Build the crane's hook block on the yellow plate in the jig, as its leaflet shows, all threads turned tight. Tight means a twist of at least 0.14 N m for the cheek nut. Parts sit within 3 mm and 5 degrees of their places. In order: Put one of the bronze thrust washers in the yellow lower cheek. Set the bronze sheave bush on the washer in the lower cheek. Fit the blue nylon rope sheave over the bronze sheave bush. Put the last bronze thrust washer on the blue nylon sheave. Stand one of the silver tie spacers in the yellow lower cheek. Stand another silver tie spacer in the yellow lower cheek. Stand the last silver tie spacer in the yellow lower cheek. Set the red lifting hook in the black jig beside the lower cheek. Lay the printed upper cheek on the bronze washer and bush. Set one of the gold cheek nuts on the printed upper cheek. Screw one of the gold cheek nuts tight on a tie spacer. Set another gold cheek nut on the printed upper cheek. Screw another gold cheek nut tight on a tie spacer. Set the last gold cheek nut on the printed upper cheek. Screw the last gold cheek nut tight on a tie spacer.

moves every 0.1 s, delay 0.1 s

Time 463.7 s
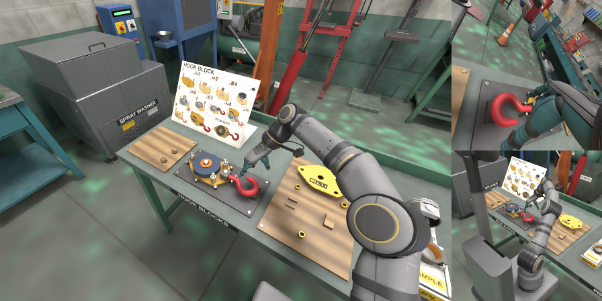C544 R525624352505600505404506473059t513490603i513586605m505536563e566574283

R538503502500511501500t500505501
R553504503499515501500t500506501i500499500
R564505503499519502500t500513502i500492501m500500498
R569505504499520502500t500503500i500503499m500501500
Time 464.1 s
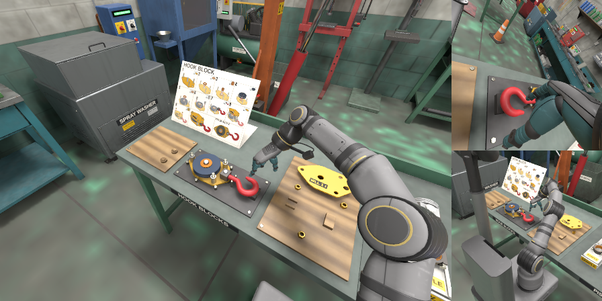C544 R537625353505600504401505485047t513497605i513578607m505536562e572573280

R572506503499521501500t500508501i500498500m500500499
R572506504499521501500t500494499i500510498m500500501
R573506504499521501500t500494499
R573506504500521501500i499509498
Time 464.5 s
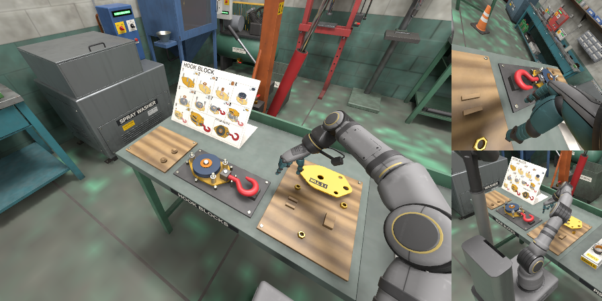C544 R560627354504600502400504508043t513501605i513576607m505536562e580574276

R572506504500521501500
R572506504499522501500
R569508504499522501500i500502499
R565512503499521501500
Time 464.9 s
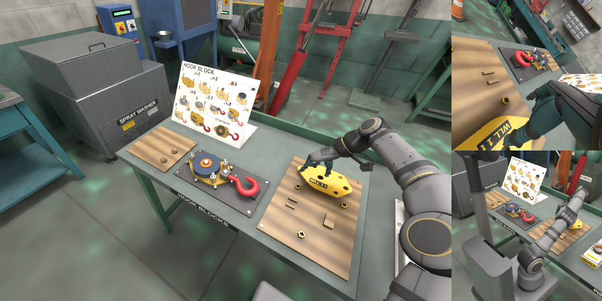C544 R583629356502600500405502532050t513496604i513581606m505536562e587578275

R552517502500519501500
R534521502500515501500
R518519501500511500500
hold
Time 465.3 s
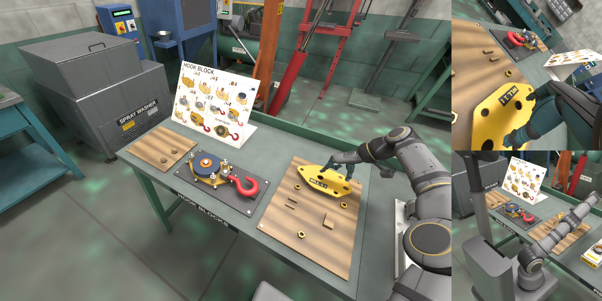C544 R599634357501600499414501550049t513496604i513579607m505536562e591583275

hold
hold
hold
hold
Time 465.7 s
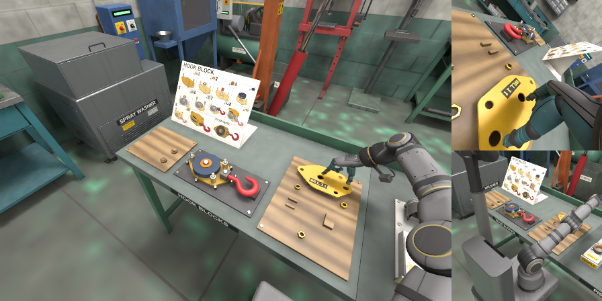C544 R600637357501600499415501553049t513496604i513579607m505536562e592583274

hold
R500500500
hold
hold
R500500500
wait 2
R499503496500501500500
R498506493
R498509492500502500500
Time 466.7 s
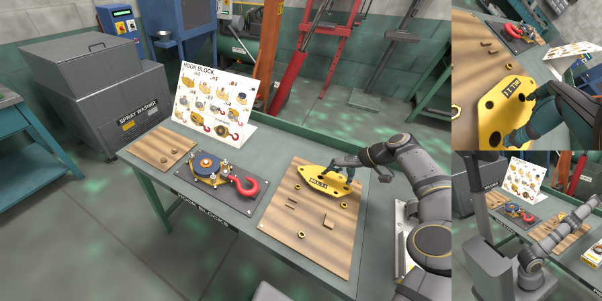C544 R600637356501600499416501554049t513496604i513579607m505536562e592582273

R498511494
R499512497
R500512499
hold
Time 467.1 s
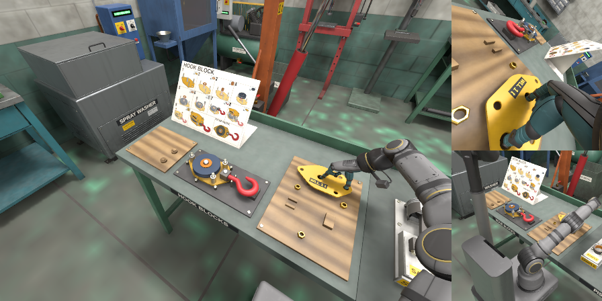C544 R599641355501600499417501555049t513496604i513579607m505536562e592580272

hold
R501502499i500504498
Ri500504498
Ri500504497
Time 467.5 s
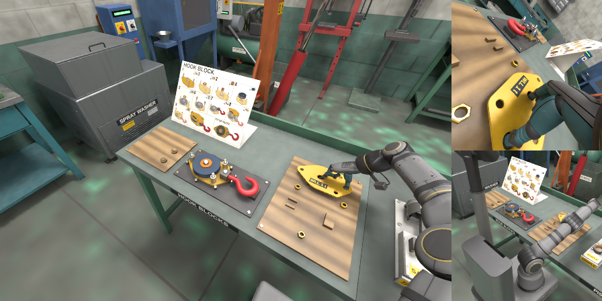C544 R599643355501600499416501555050t513496604i513581606m505536562e593581272

R500500500i500504497
Rt500505500i500504499
R500499500
Rt500505500
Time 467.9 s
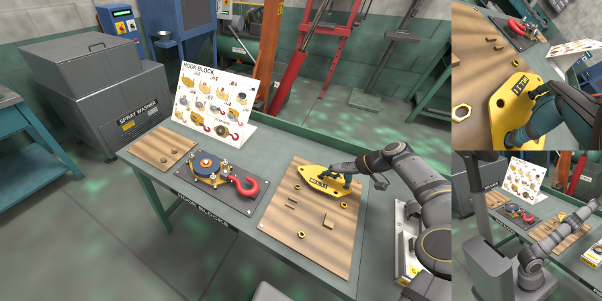C544 R599643355501600499417502555050t513499604i513586605m505536562e593581272

Ri500493502
Rt500514501i500481503m500500498
Rt501528499i502469501m500500497
Rt502538495i503463496
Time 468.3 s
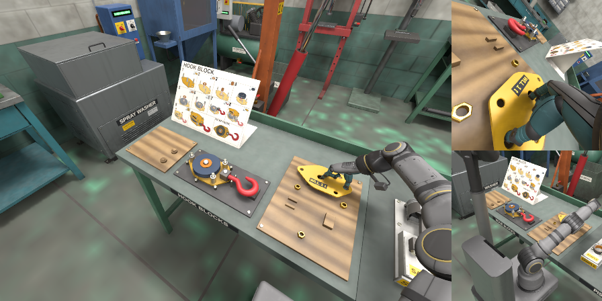C544 R599643355501600499417501555042t513502605i513576607m505536560e593581272

Rt502538494m500500497
Rt502539493
Rm500500497
hold
Rt502537494i501466495m500500497
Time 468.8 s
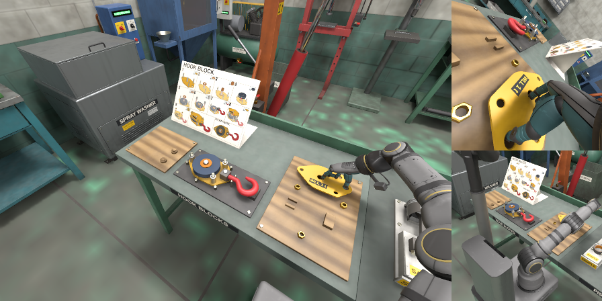C544 R599643355501600499417502555041t513503605i514576607m505536556e593581272

hold
hold
Rm500501498
hold
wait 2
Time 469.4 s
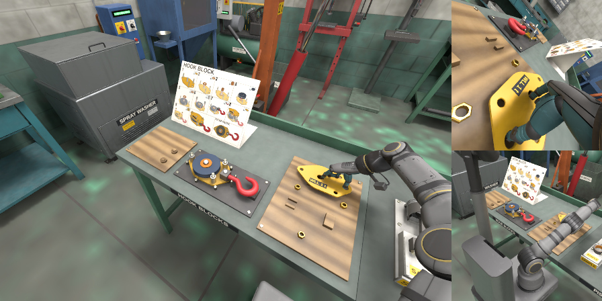C544 R599643355502600499416502555041t513503605i512576606m505537553e593581272

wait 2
R500497499
R500494500
R500488500
R500480500
R498472499
R494465500
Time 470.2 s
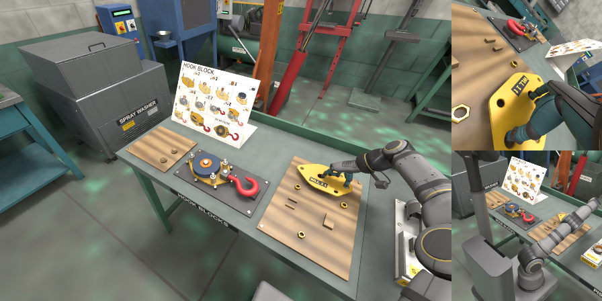C544 R599640355502600499417502555041t513503605i512576606m505537553e592580272

R486460501
R474460503500499501500
R462467504
R451477505
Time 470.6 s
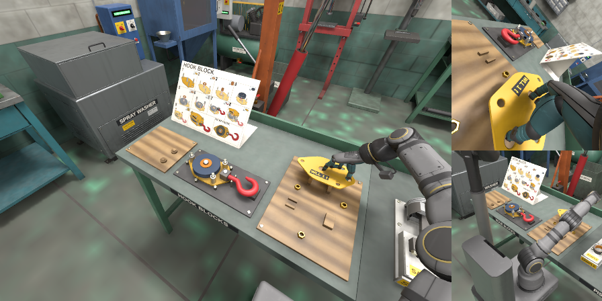C544 R594628355502600499416502555041t513503605i512576606m505537553e588575271

R445486506
R442492506
R441495506
R441496506501499501500
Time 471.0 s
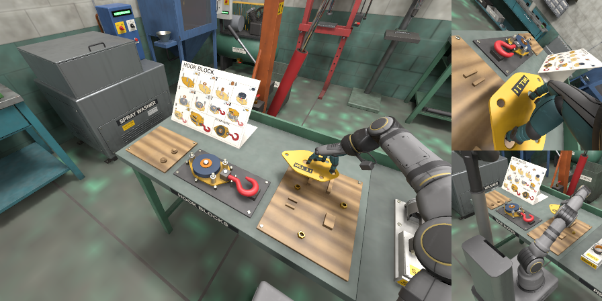C544 R576624357502600499416502554041t513503605i512576606m505537553e582569270

R441496506
R441495507
R441495507
R441495507
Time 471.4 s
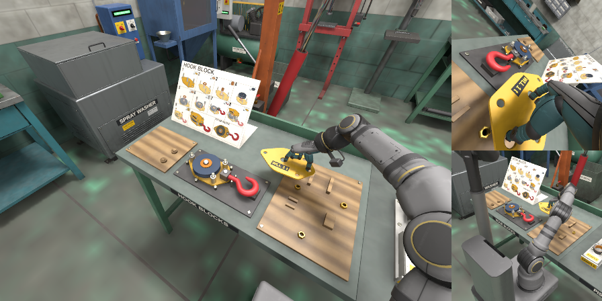C544 R557623360502600499416502554041t513503605i512576606m505537553e575566271

R441495506
R442495506
R442496506500499501500
R442496507
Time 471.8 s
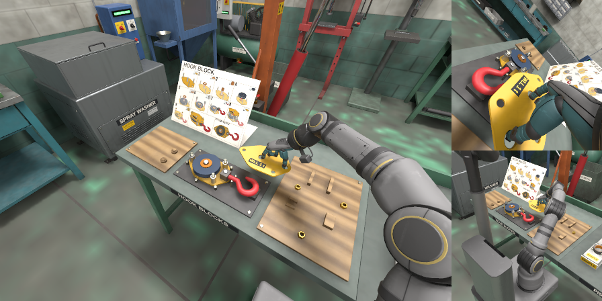C544 R538623362502600499416502554041t513503605i512576606m505537553e569566274

R441496507
R441495507
R442495506
R443495506
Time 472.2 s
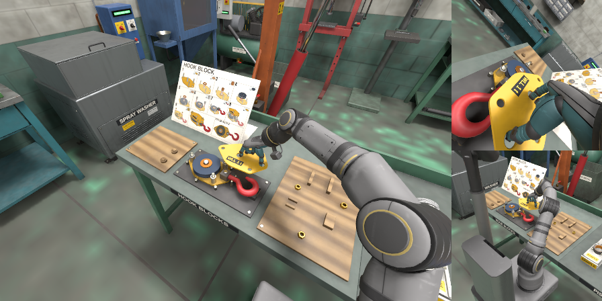C544 R518622364502600498415502553041t513503605i512576606m505537553e561568279

R445495506501499501500
R449497505
R456501505
R466507503
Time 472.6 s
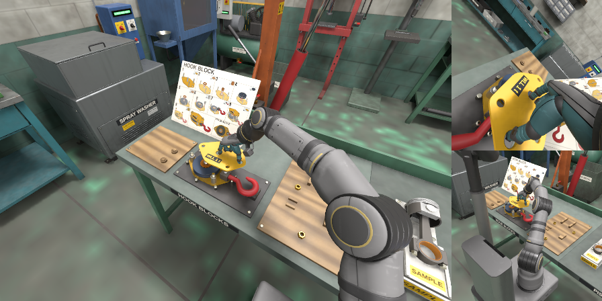C544 R500622366501600498415502552041t513503605i512576606m505537553e552572283

R477511502
R488513501
R495510500
R499505500
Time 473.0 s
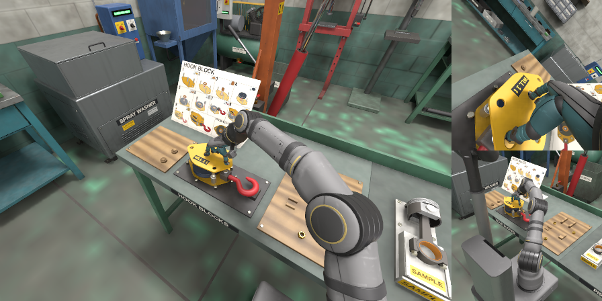C544 R493626367501600498415502552041t513503605i512576606m505537553e549574285

hold
hold
hold
R501497500501500501500
hold
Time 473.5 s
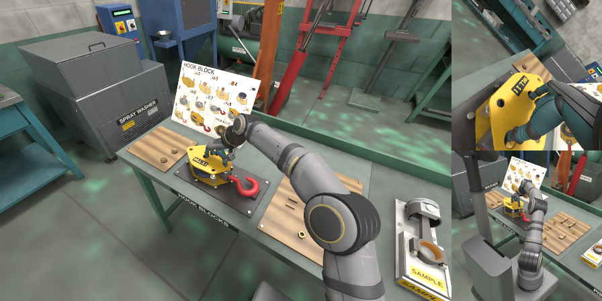C544 R492628367501600499415501552041t513503605i512576606m505537553e549575286

R501499499
R501501499500500502500
R501504499499500503500
R501505499499501503500
R501505499
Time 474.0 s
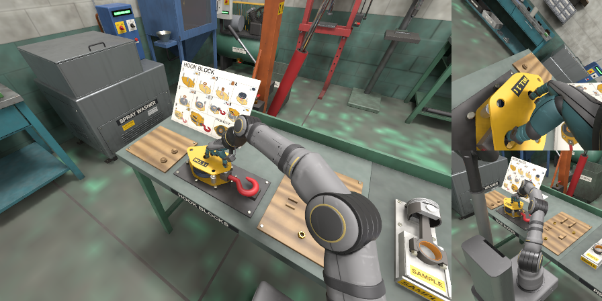C544 R492629367499600498415500552041t513503605i512576606m505537553e550575286

R500504499
R500502500
R500500500500500501500
hold
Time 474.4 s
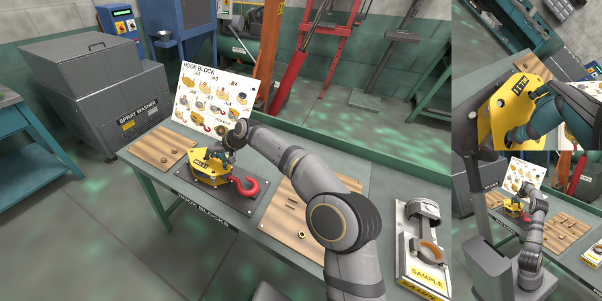C544 R492631367499600498415500553041t513503605i512576606m505537553e550575286

R501498499
hold
hold
R501499499t501529497i503474499
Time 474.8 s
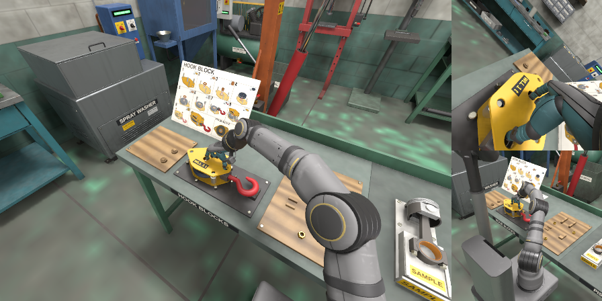C544 R492631367498600498415500553041t513503605i512576606m505537553e550576286

Rt500510500i501491501
Rt500499500i500501500
Ri499500500
Rt500498500i499501500
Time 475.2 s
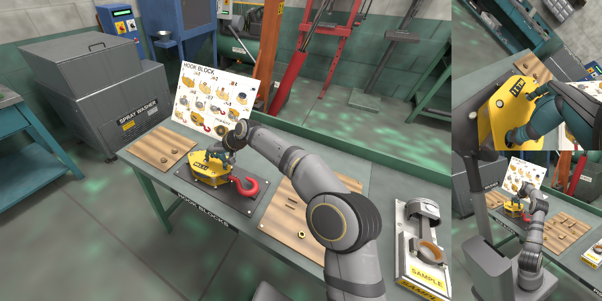C544 R492631367498600498415499553043t513502605i512577606m505537553e550575286

Rt500496500i500502500m500499502
Rt500495500i500503500m500500505
Ri501503499m500499506
Rm500499506
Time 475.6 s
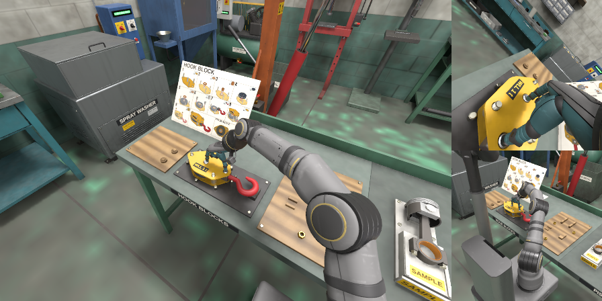C544 R492631367498600498415499553050t513497605i512581606m505537557e550575286

Rm500500504
Ri500503499m500500503
hold
Rm500500501
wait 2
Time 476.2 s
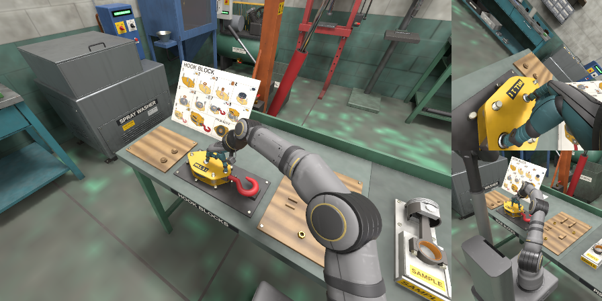C544 R492631367498600498415499553049t513496605i513579607m505536562e550575286

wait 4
R504489499500503500500t500504500i500501499
R510479498500507499500t500510500i500495499
R527478494500511499500t500510500i500495499
R546486490500512499500t500509499
R562494487500513500500t500509500i500495499
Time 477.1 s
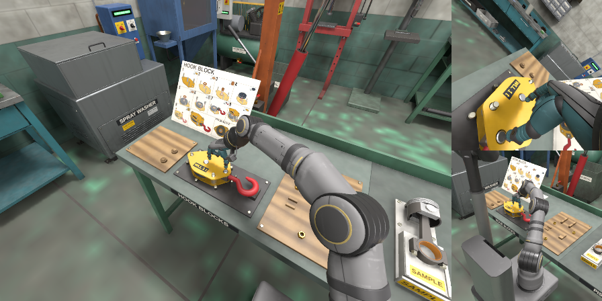C544 R497626366499600498419500559037t513505605i513574606m505536562e553570282

R569498485500513500500t500509499i500491499
R570499484500513499500t500509500i500490500
R571499484500513499500t500501500i500498500
R571499484500512499500t501513498i501487498m500500499
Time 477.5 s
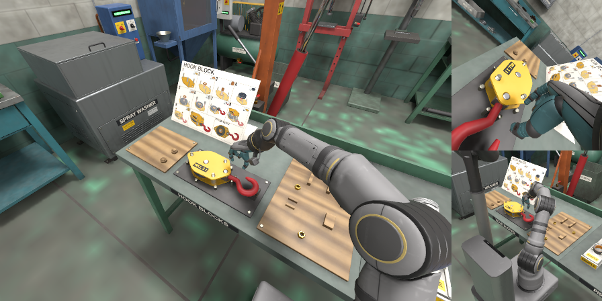C544 R518625362499600499429500570022t513516604i513565606m505536562e561561271

R571500484500512499500t500502500i500496500m500500501
R570500484500512499500t500509498i501489498m500500499
R570500485500513499500t499497501i499502501m500500501
R570502485500513499500
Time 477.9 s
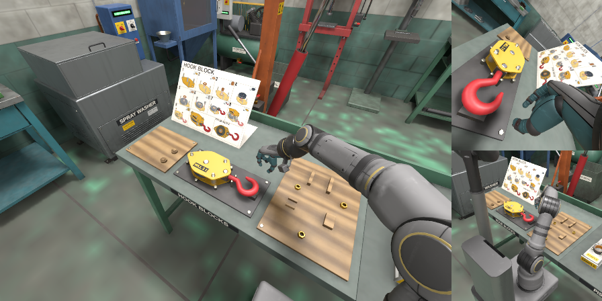C544 R541625357499600499439500580011t513522604i514556605m505536562e566557262

R567507485500513500500
R558516487500513500500t500498500
R545525490500513500500
R529529494500511499500
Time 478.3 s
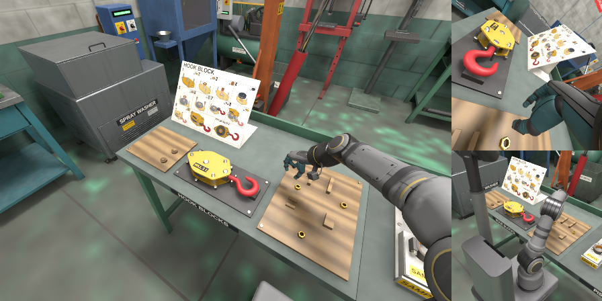C544 R561628353499600500452500588017t512518605i513560606m505536563e570556258

R515528496500508499500
R507520498
hold
R501503500
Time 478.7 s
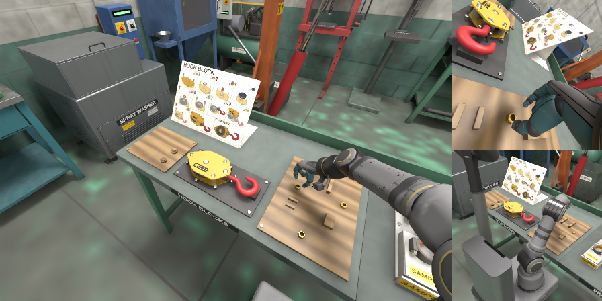C544 R567637352500600500460500592018t513518604i513560606m505536563e572557259

hold
hold
hold
R500505500500501500500
R501510500
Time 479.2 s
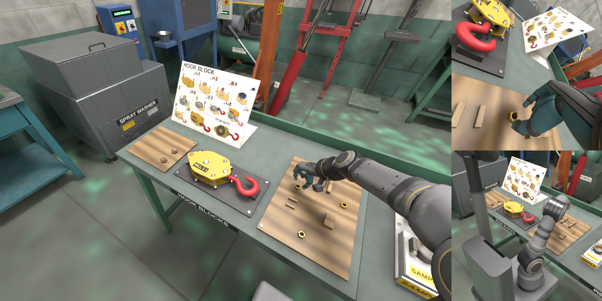C544 R567637352500600500460500592018t513518604i513560606m505536563e571557259

R501513499
R501513500500501500500
R500512500
R500511500
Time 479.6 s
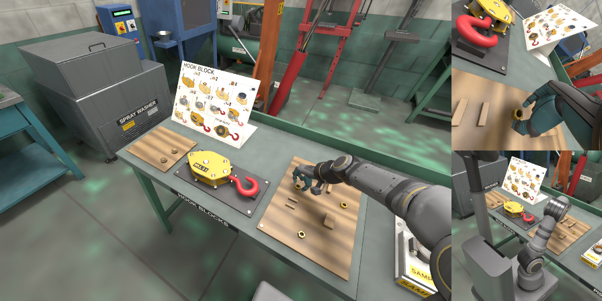C544 R567642352500600500461500592018t513518604i513560606m505536563e573558260

hold
hold
hold
hold
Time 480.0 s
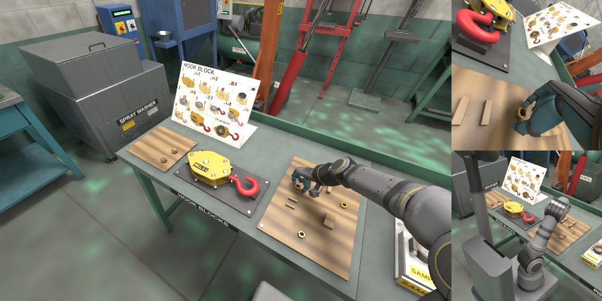C544 R567644351500600500461500592018t513518604i513560606m505536563e573558261

R501500500t500503500i500495500
Rt500505500i500493500
Rt500505500i500493499
R501500500t500505500i500493499
Rt500504500i501494500
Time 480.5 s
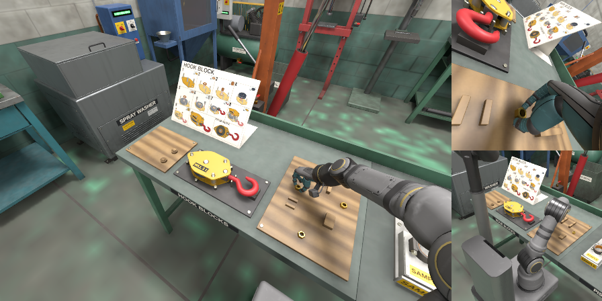C544 R567644352500600500461500592009t513523604i513553605m505536563e573558261

Rt500499500i500499500
Rt501505498i501495498m500500499
Rt501512496i502489495m500500497
Rt501517495i502486495
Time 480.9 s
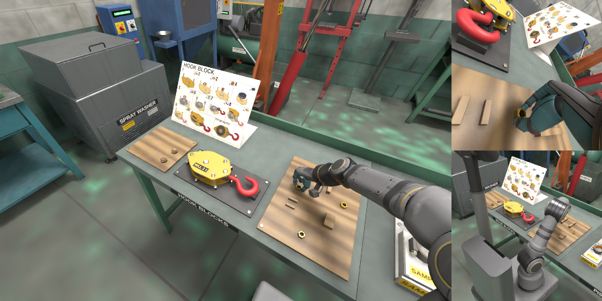C544 R567644352500600500461500592007t513524604i513551605m505536562e573558261

Rm500500497
Ri502486495m500500497
Rt502514496
Rm500500497
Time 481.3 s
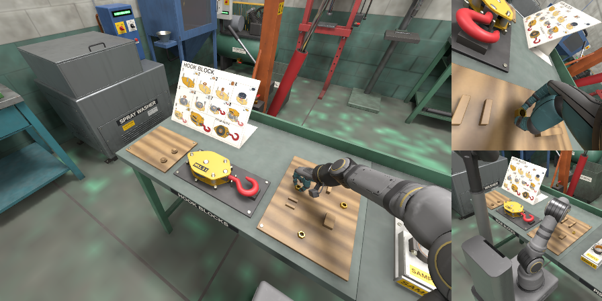C544 R567644352500600500461500592006t512525604i513551605m505537558e573558261

hold
hold
Rm500500498
R500498500
R500489500
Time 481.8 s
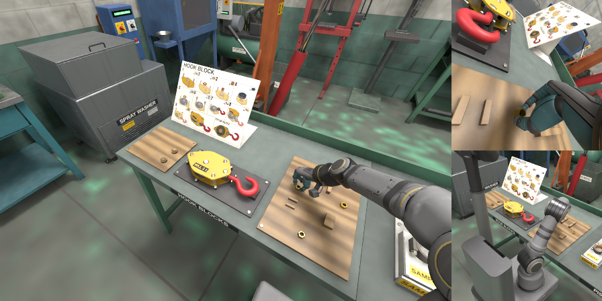C544 R567644352500600500461500592006t513525604i513551605m505537555e573558261

R500477500m500501498
R500463499
R501455499
R501458499
